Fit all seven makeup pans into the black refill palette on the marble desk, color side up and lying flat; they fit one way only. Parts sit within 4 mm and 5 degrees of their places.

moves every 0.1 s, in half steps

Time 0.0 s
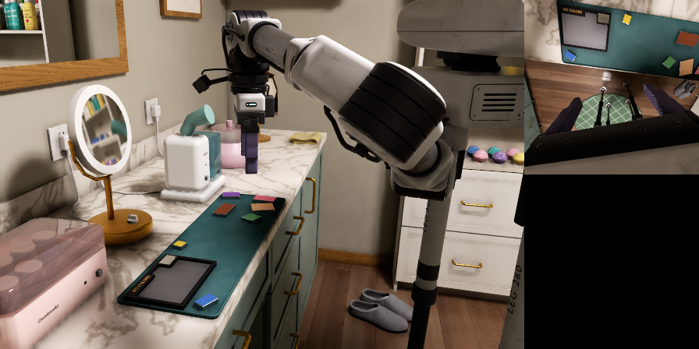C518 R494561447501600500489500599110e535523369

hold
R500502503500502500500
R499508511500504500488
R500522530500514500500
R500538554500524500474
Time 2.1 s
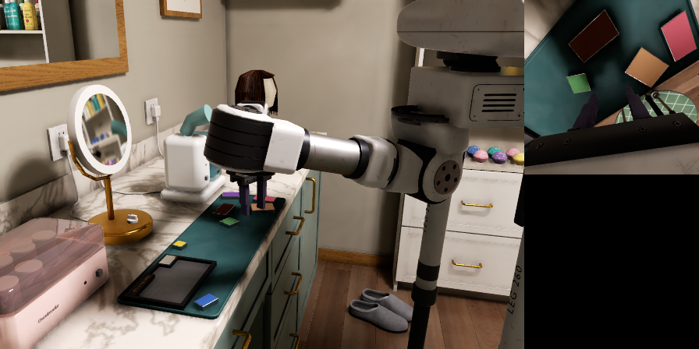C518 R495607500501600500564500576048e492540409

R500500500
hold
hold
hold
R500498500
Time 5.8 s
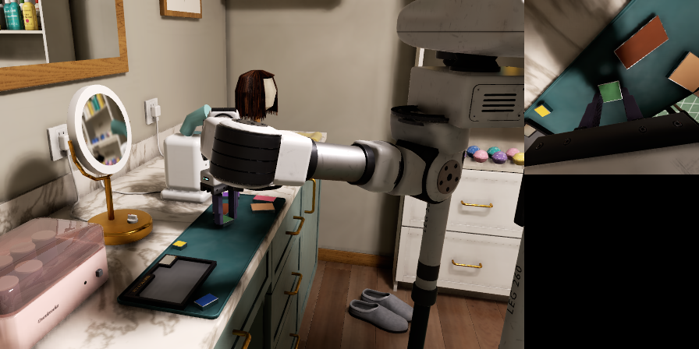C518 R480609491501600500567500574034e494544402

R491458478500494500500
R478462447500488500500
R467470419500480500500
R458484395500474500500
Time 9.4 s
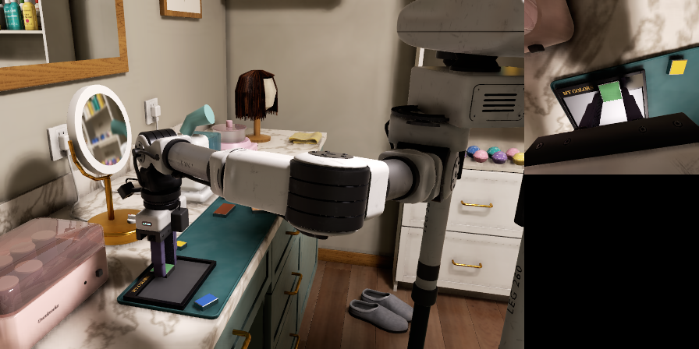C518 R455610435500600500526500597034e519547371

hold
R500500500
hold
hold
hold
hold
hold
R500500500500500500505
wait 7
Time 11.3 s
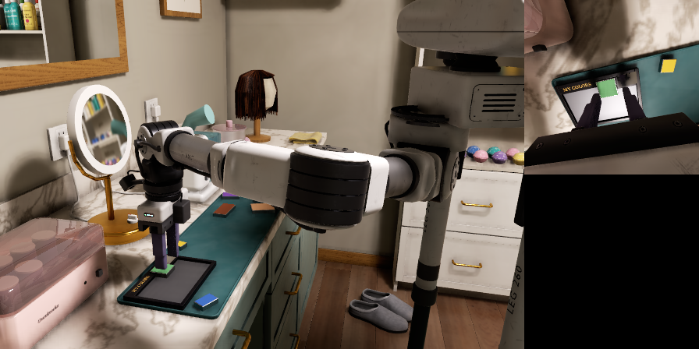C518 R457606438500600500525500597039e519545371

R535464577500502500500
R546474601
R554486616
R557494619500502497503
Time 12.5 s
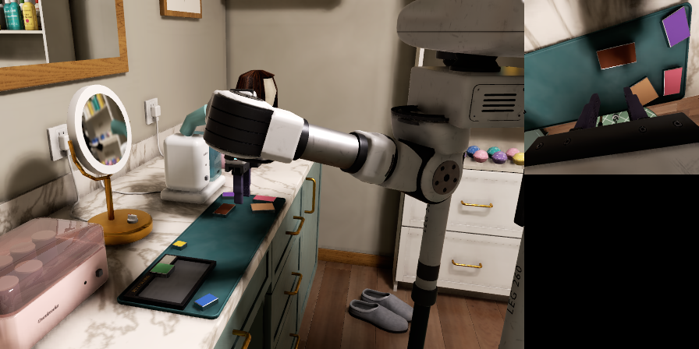C518 R490601507500600499528501596043e491536413

R557510619501502499500
R556516614
R548524597
R536526575
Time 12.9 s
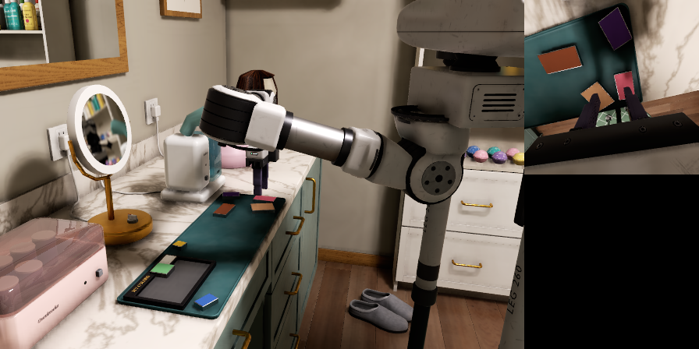C518 R501605528501600499529501596043e487536437

R522524545
R508516520
R501510504
hold
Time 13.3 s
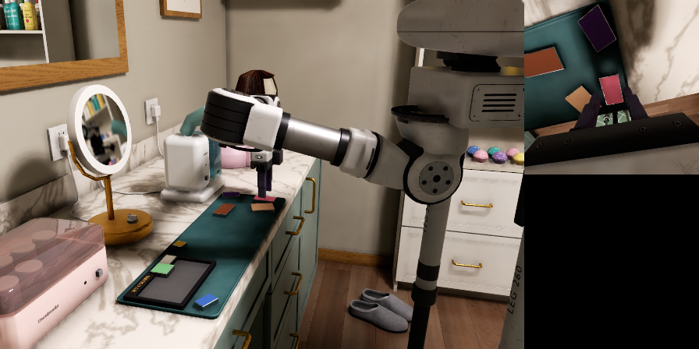C518 R503608532501600500529500596043e486538444

hold
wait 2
R500502500
hold
hold
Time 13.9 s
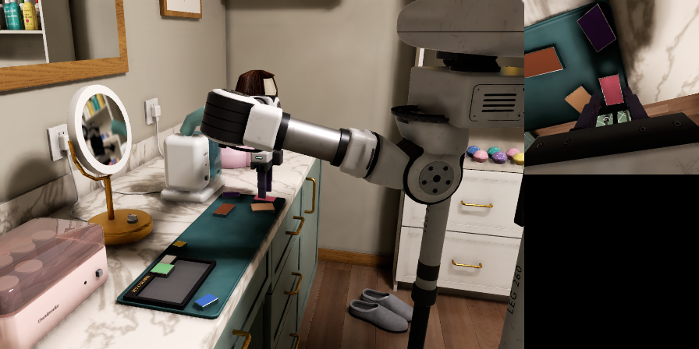C518 R503608532501600500529500596043e486539444

hold
R500506500500502500500
R499512501
R499516501
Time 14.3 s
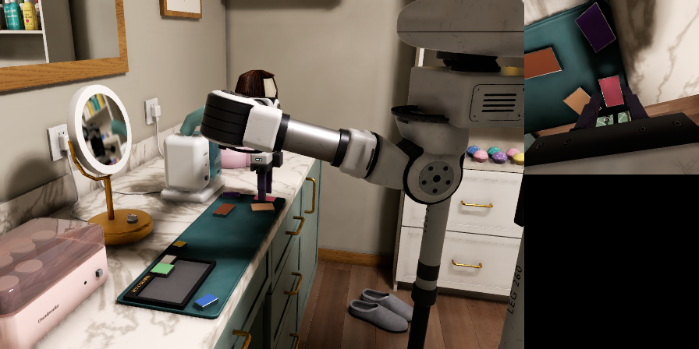C518 R503610532501600500530500595043e486539444

R499514501500500500488
R500510500
R500506500
hold
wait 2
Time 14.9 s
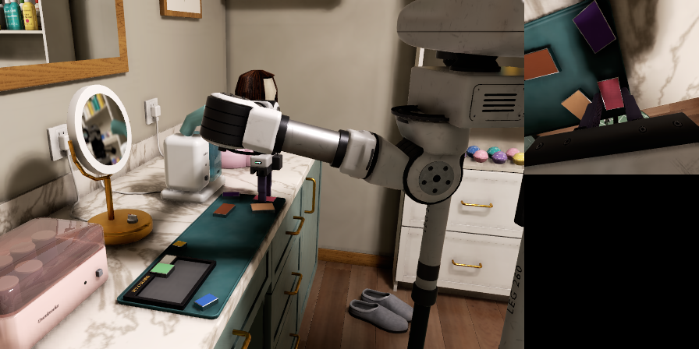C518 R503611532501600500530500595034e485540444

R500494500
R500482500
R498468491500498500500
R494462478500492500500
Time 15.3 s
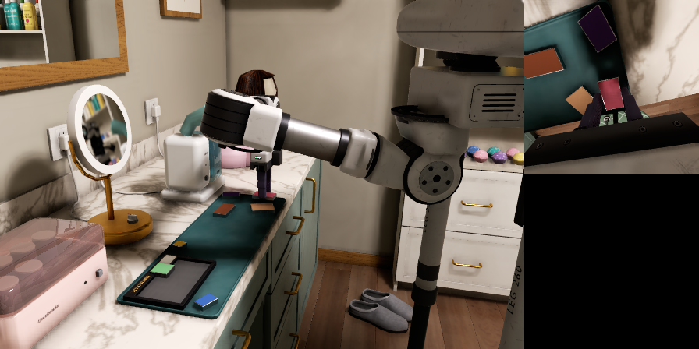C518 R502607531501600500529500596034e486539443

R483466448500480500500
R472474419500468500500
R465484396500458500500
R464494387500454500500e529478384
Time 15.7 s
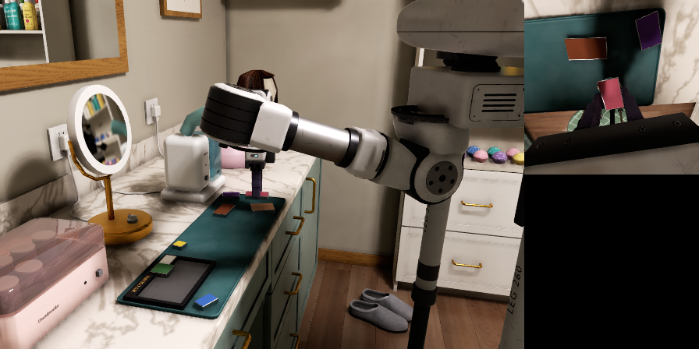C518 R497602515501600500506500600034e488534428

R463500382500452500500
R461502381500452500500
R461500384499454499500
R461500384497454500500
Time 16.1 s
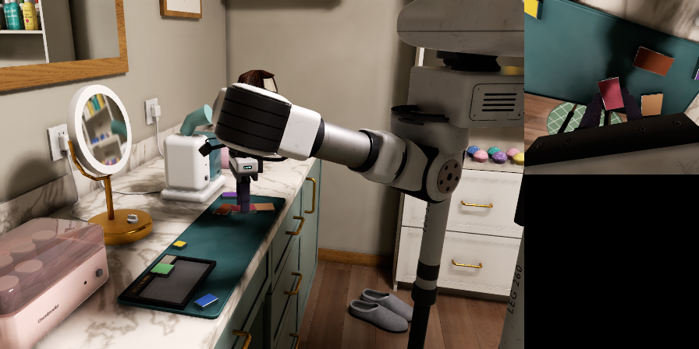C518 R489602491501600501473500596034e497532404

R463500382497452500500
R461500381499452501500e564514404
R461498381500452500500e565532405
R460500382500454500500e566528418
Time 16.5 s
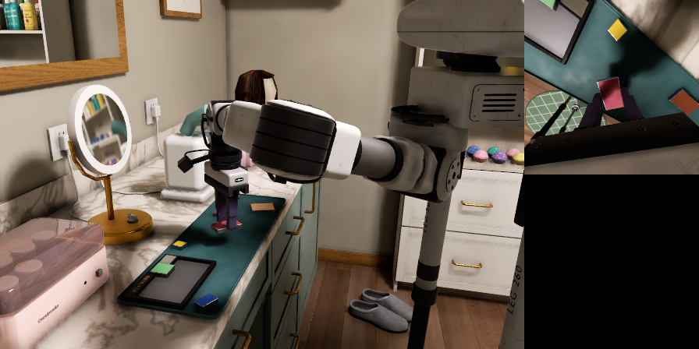C518 R481602467501600501442500582034e509534384

R460500382499454499500
R461500384499452501500
R463500382499452501500
R463500382500452500500
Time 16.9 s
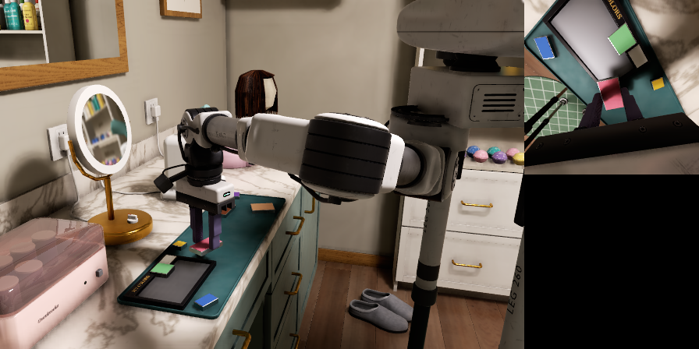C518 R473602443500600500419500558034e524536371

R463502382499454499500
R464504387499454499500
R469512404499462501500
R475520425499470501500
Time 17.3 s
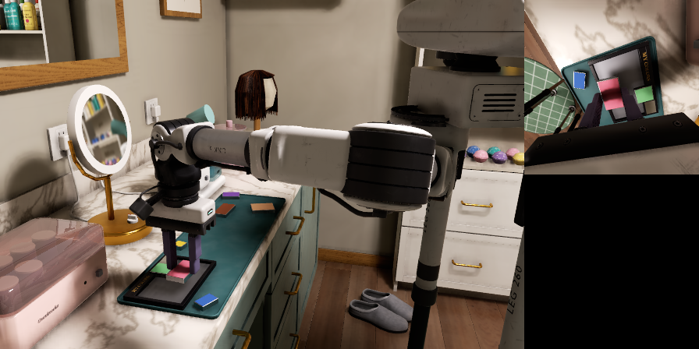C518 R466604422500600500405500532034e534537364

R486524456499482501500
R494518481
R500510497
R499504501500500500500
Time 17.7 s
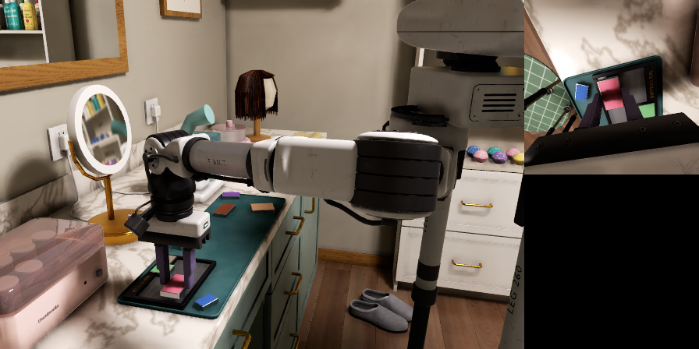C518 R464607418500600500404500526034e536539363

R499502501
hold
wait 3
R500502500
R501504499
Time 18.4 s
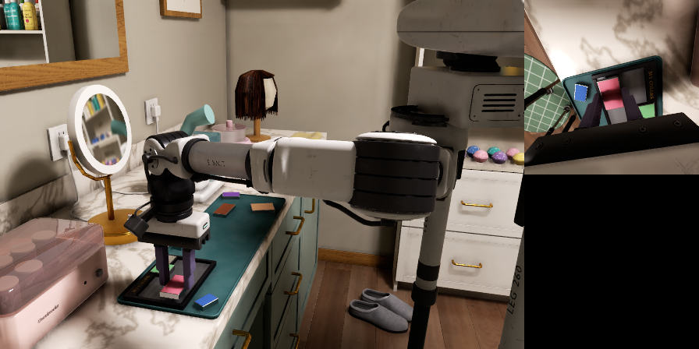C518 R464608418500600500403500526034e535539363

R503506500
R503508500
R501508499
R502508496
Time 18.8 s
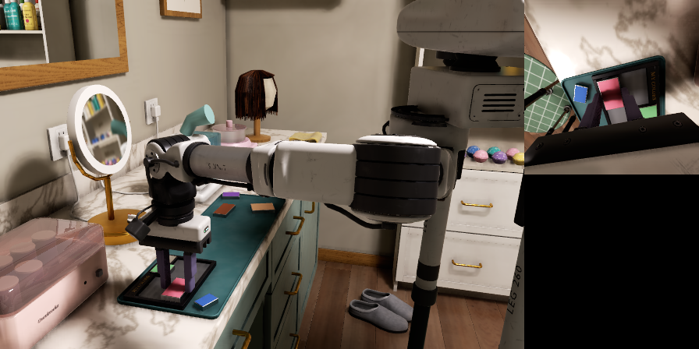C518 R465609418500600500404500526034e536540363

R503508497
hold
R501502499
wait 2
R500500500500500500505
hold
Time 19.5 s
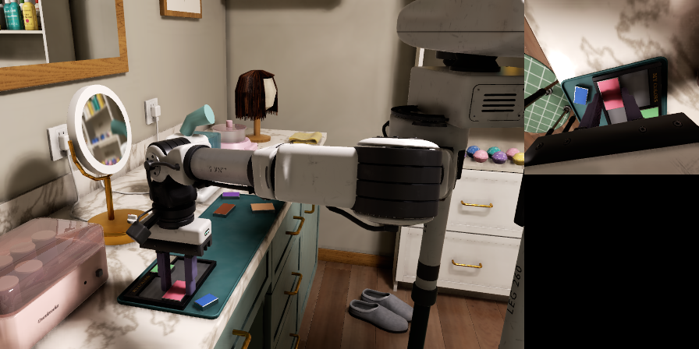C518 R465610417500600500403500526034e536540362

hold
hold
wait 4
R500496500
R501492499
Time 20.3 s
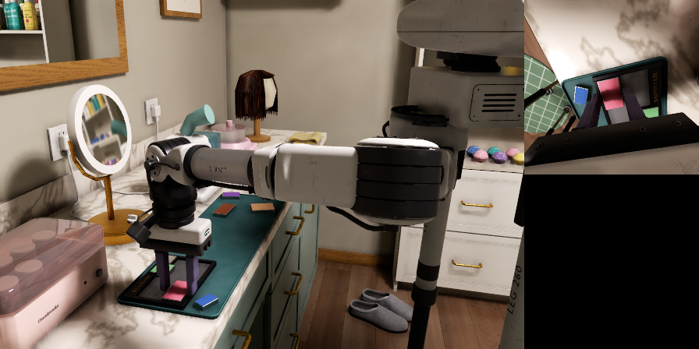C518 R465610417500600500403500526039e536540362

R509486498500508500500
R517484495500516500495
R529484490500528500500
R537488488500538500500
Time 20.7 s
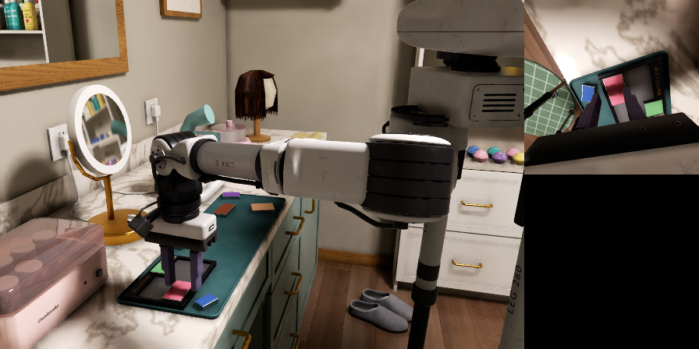C518 R468607416500600500407500536039e539539361

R543492485500544500500
R542498486500544500500
R536500489499538499500
R527502491499528499500
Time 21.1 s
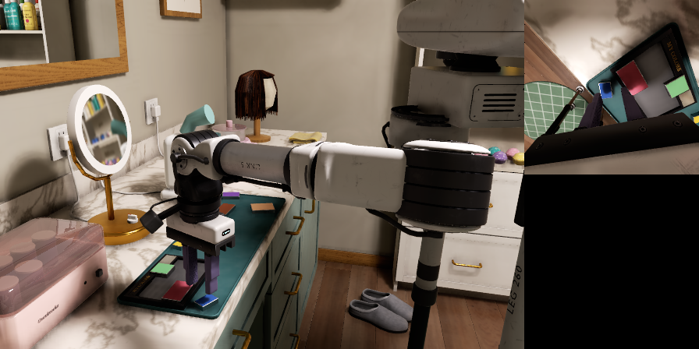C518 R476606413500600500421500562034e548540358

R517506495500516500500
R509512498500508500500
R501510499
R500506500
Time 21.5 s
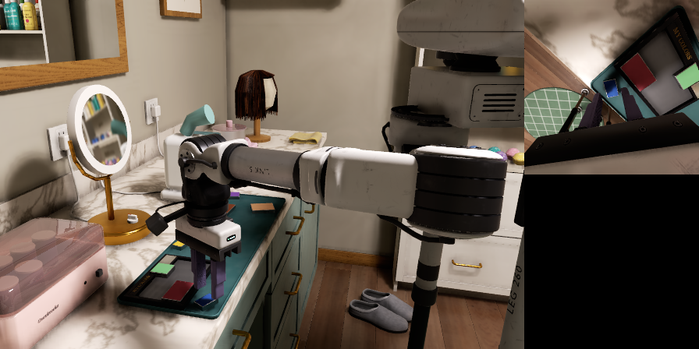C518 R478608413500600500427500568034e550541357

hold
hold
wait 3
R500508500
R499514501
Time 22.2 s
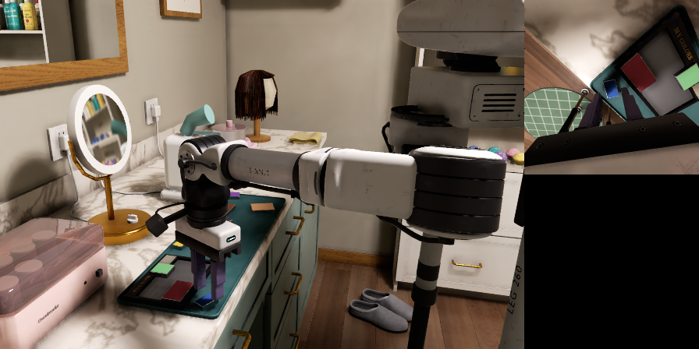C518 R479608413500600500427500568034e549541357

R499518501
R500514500500500500485
R500510500
R500506500
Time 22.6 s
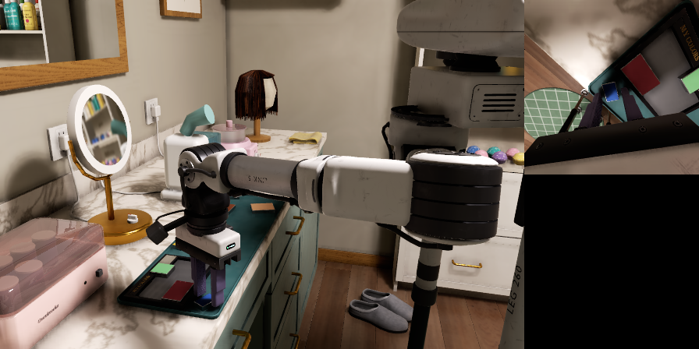C518 R478611413500600500427500568031e549543357

hold
hold
hold
R500492500
R499480501
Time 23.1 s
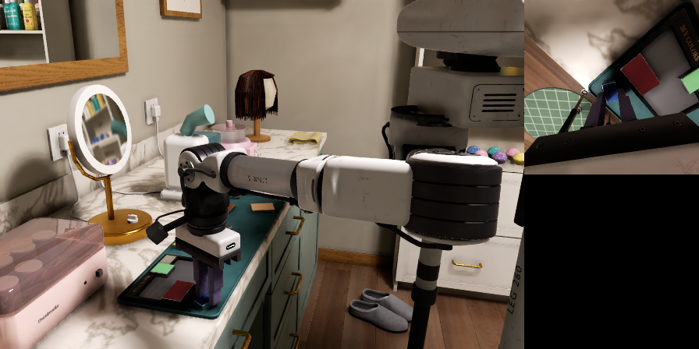C518 R478611413500600500427500568022e549543357

R493466504500496500500
R484458509501490499500
R461462522501476499500
R437472538500464500500
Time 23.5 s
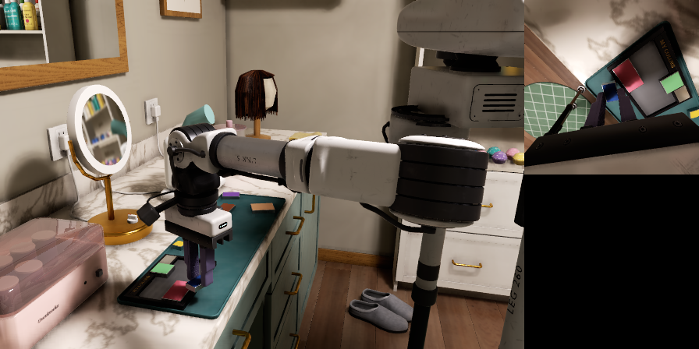C518 R473603416501600500419500559022e545539359

R418486550500454500500
R413498553500452500500
R423512546501458501500
R440522536500466503500
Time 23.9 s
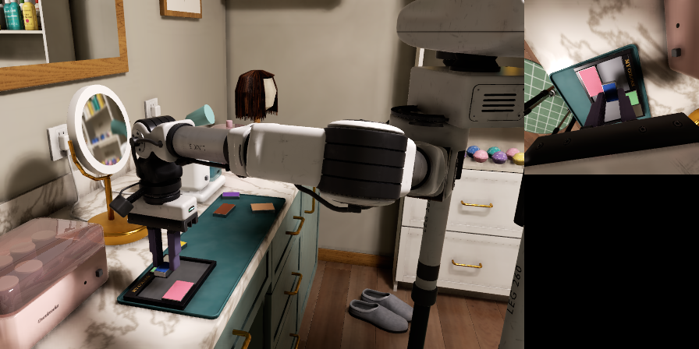C518 R457603426501600500405501532022e528537368

R465524521500480503500
R484518509500492500500
R496512501500498500500
hold
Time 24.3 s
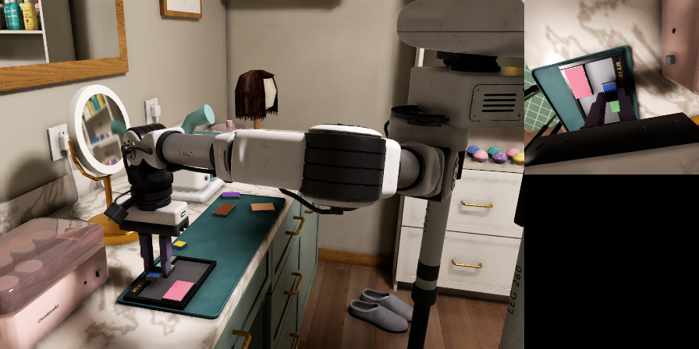C518 R454607428501600500403501525022e523539370

hold
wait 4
R500502500
R500504500
R500506500
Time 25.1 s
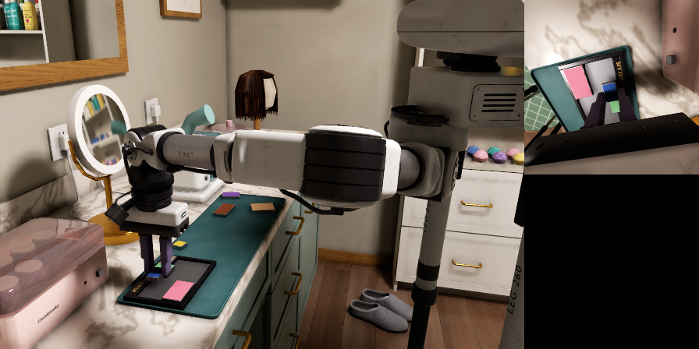C518 R454607428500600500403500525022e523539370

R500508500
R501508501
R501506501
R501504501
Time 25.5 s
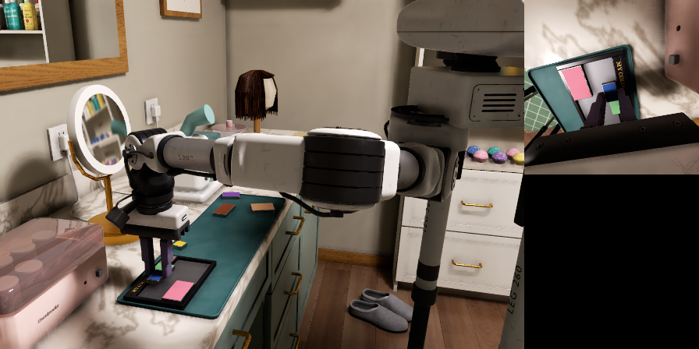C518 R454609428500600500403500525022e523539370

R500506500
R499506501
R496508501
R496506501
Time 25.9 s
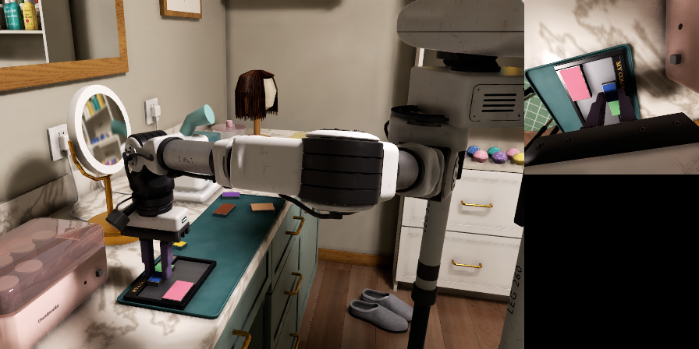C518 R454610428500600500403500525022e522540370

R499506501
hold
hold
hold
R500502500500500500510
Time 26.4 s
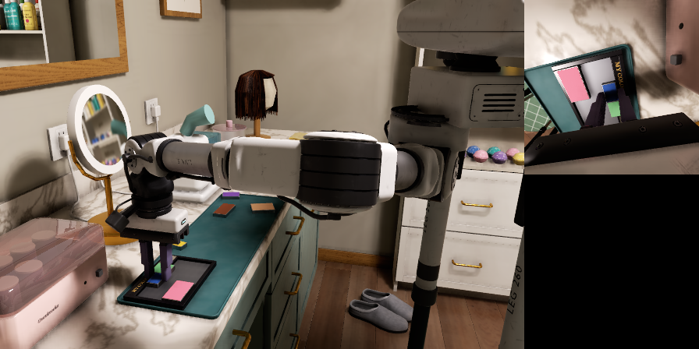C518 R453610428500600500403500525022e522540370

R500502500500500500505
hold
hold
hold
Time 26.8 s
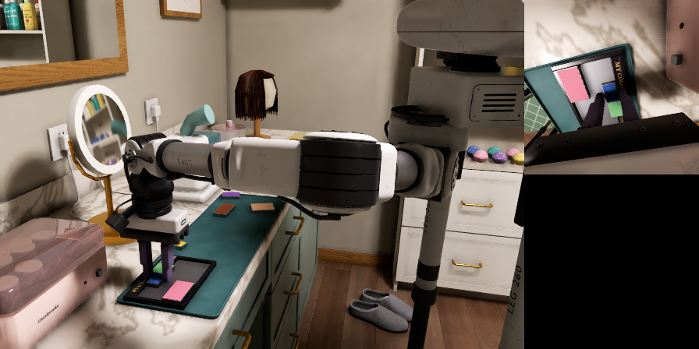C518 R453611428500600500403500525027e522540370

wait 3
R500490500
R501478504500502500500
R509464519500508500500
R519460539500516500506
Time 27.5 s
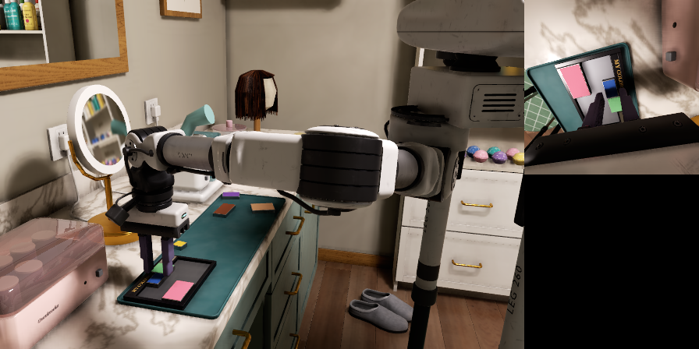C518 R454607430500600500404500527027e522539371

R532462568500526500500
R543472591500534500515
R549484607500540500500
R550494608500542500511
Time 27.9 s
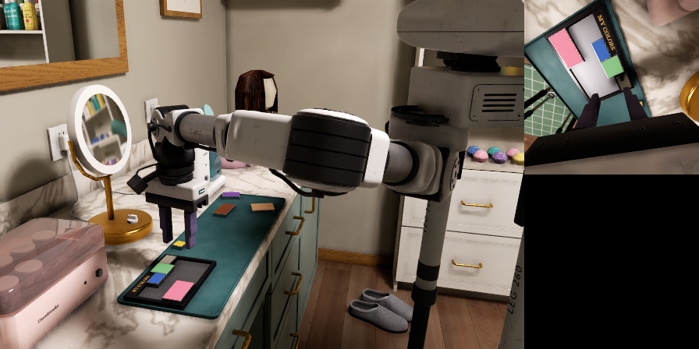C518 R462601446500600500412500548042e518535375

R552500610501542499500
R552502610501542499507
R552500610500542500500
R550500608500542500500
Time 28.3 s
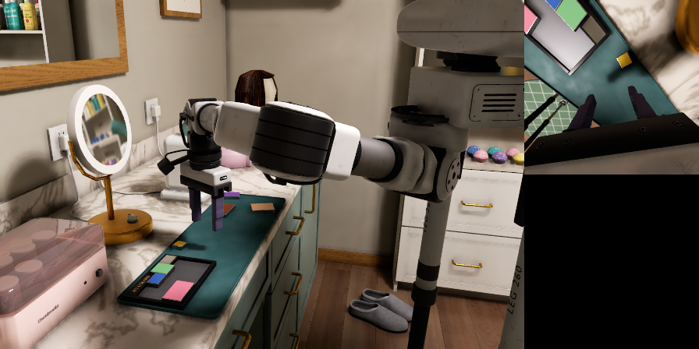C518 R473601469500600500430500572058e508535385

R552500607500542500500
R553500609501542499500
R552500610501542499500
R552502610501542499500
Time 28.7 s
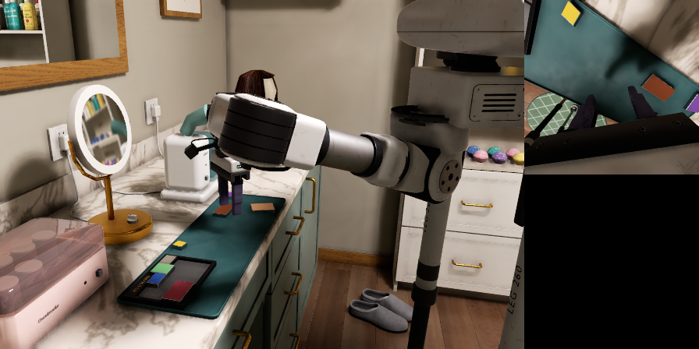C518 R484601490501600500454501589058e497535401

R550508608501542501500
R549516604501540501500
R543524588500534500500
R534526569501526499500
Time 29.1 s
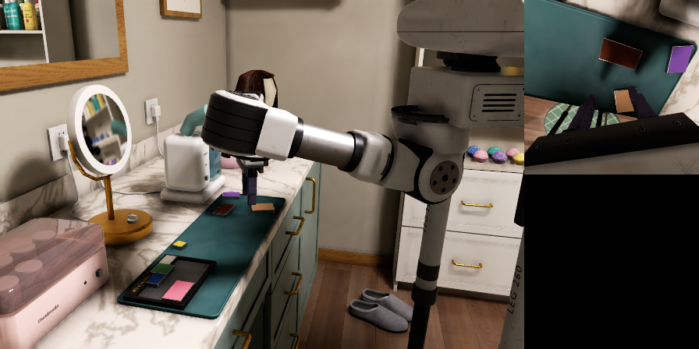C518 R494604511500600499480501598058e489537421

R519524542501516499500
R508518517
R501510504
R500504500
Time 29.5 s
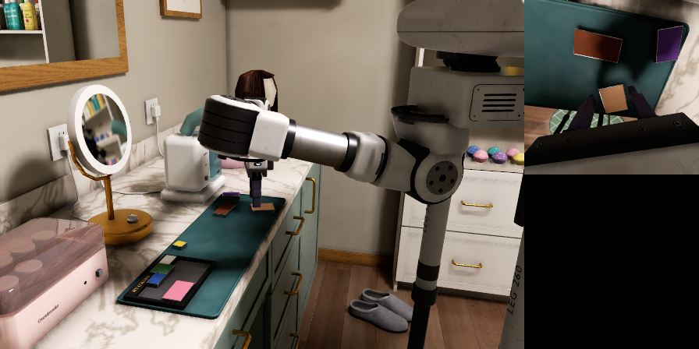C518 R496608516501600500488500599058e487539427

R500502500
hold
hold
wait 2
R500506500
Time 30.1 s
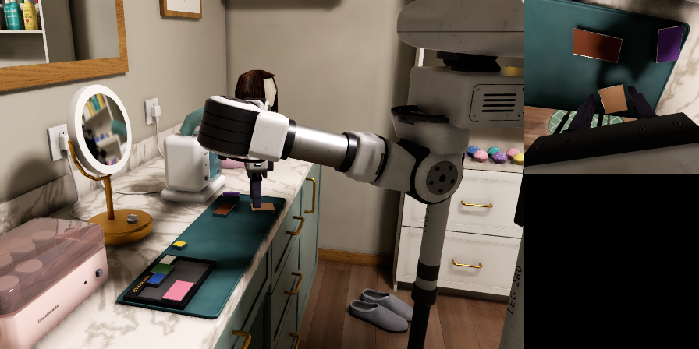C518 R496608516501600500487500599058e487539427

R501514499
R503518500
R501516501500500500486
R500510500
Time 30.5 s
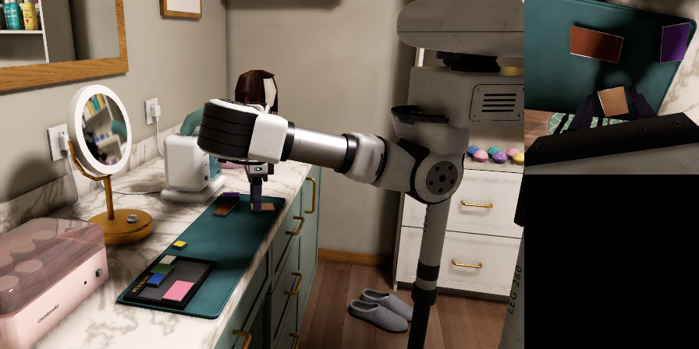C518 R497611516501600500487500599058e487540427

hold
R500502500
hold
hold
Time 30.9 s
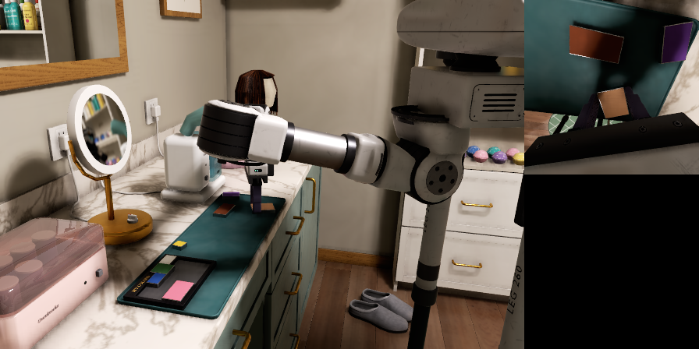C518 R497611516501600500487500599047e487541427

R500492500500500500497
R499480499
R496466493501502501500
R492458480
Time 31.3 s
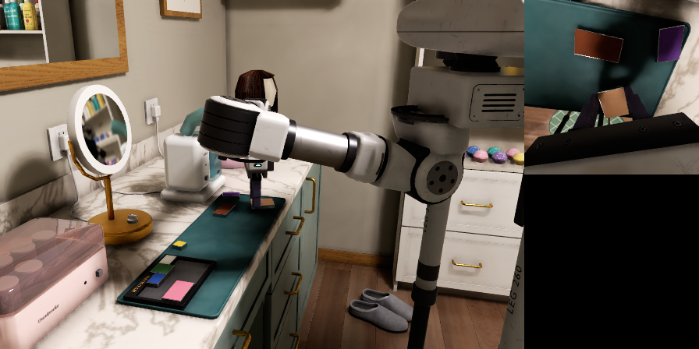C518 R496607516500600501488499599046e487539426

R481462452500506500500
R469470425499510499500
R460484403500512500500
R457494396499514501500
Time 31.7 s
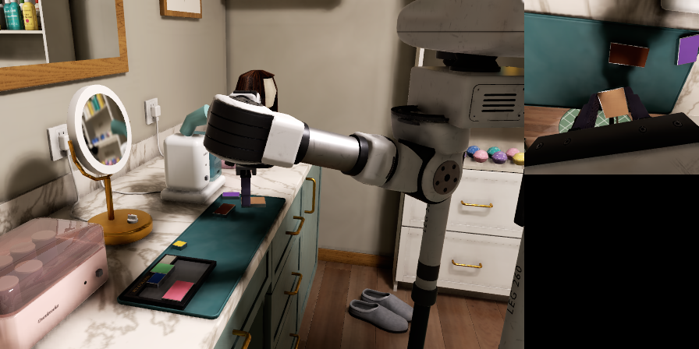C518 R490602500500600501495499600046e492537412

R455500392499514501500
R455500392499514499500
R455502389499514499500
R454502390500514500500
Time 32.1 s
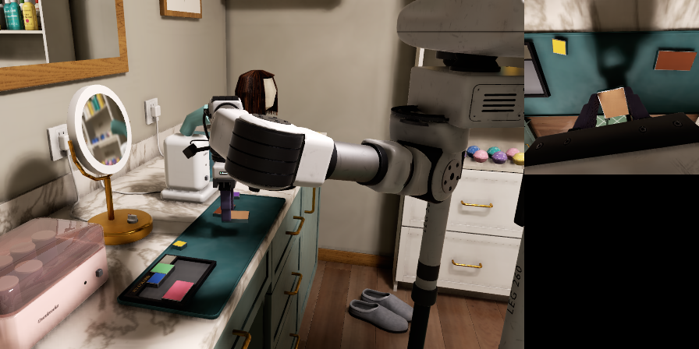C518 R480602478501600500505500600046e501540392

R455500392499514501500
R455498392499514501500
R455498392499514501500
R454500390500514500500
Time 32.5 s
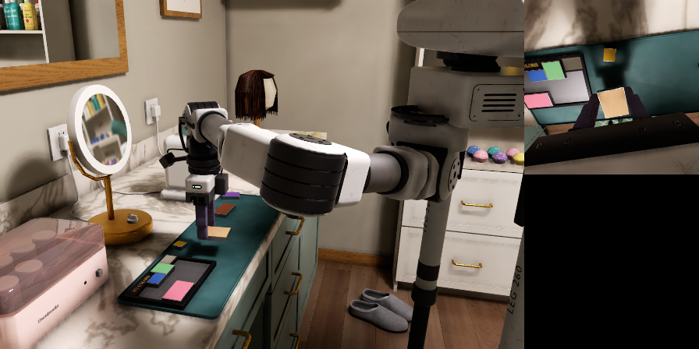C518 R471602456500600500515500599046e513544377

R457502390499514499500
R458504395499514499500
R463512412499512501500
R472522431499510501500
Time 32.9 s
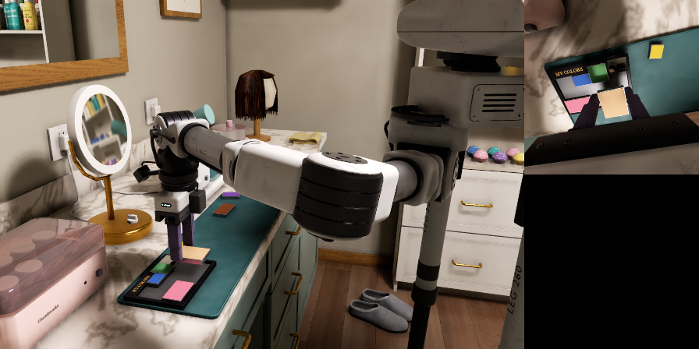C518 R463603436500600500524500597046e522547369

R483524458
R492518483
R497510497
hold
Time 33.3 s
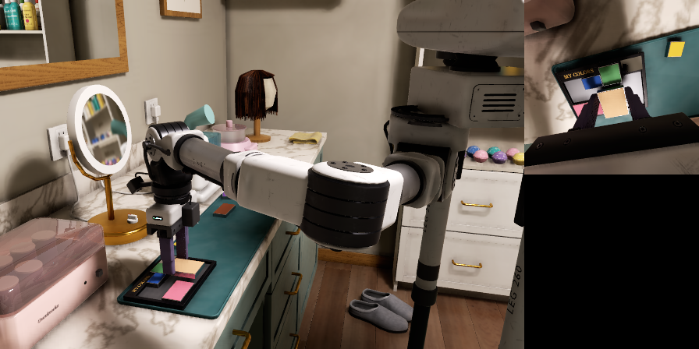C518 R461607433500600500526500597046e524549367

hold
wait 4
R500502500
R500506500
R500508500500502500500
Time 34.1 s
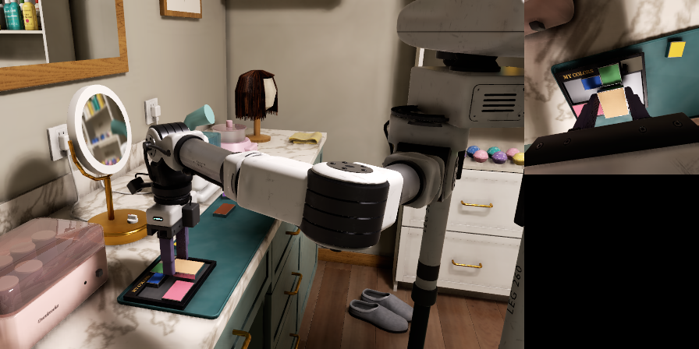C518 R461607433500600500526500597046e524549367

R500508500
R500508500
R497508500
R497506500
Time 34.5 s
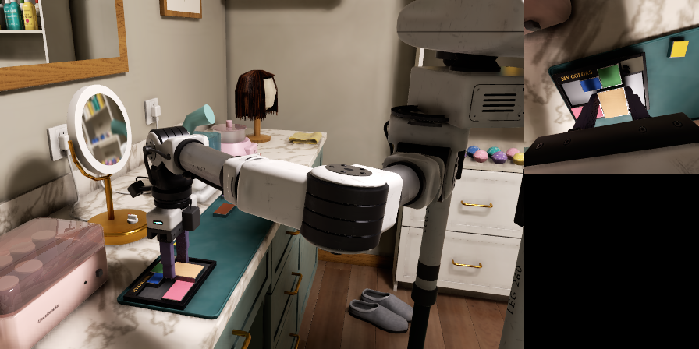C518 R461609433500600500526500596046e524550367

R497504500
R500504500
R501506499
R501508499
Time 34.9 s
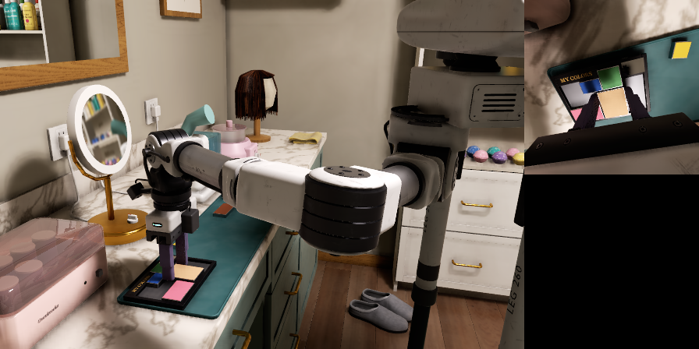C518 R461610433500600500526500596046e523551367

hold
hold
R501502501
hold
hold
R500500500
hold
hold
hold
R500500500500500500505
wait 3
